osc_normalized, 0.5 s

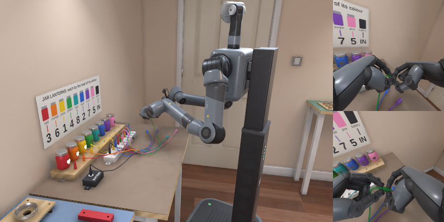R 496 89 108, 3 71 -71, 91 -31 -27, 0, tips 17 35 107, 25 56 109, 6 45 63, -14 43 56. L 491 113 131, 13 -72 -68, -99 -7 -12, 0, tips 25 -44 121, 25 -62 123, 6 -35 75, -12 -33 68. Base. Camera -283 1255 617, 48 -82 -31, -86 -50 1

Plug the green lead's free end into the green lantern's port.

[0.000, 0.000, 0.000, 0.000, 0.000, 0.000, 0.88, -0.008, -0.052, 0.008, 0.001, 0.049, 0.005, 0.000, 0.000, 0.000, 0.000, 0.000, 0.000, 0.000, 0.000, 0.000, 0.000, 0.000, 0.000, 1.00, 0.000, 0.000, 0.000, 0.000, 0.000, 0.000, 0.000, 0.000, 0.000, 0.000, 0.000, 0.000, 0.000, 0.000, 0.000]
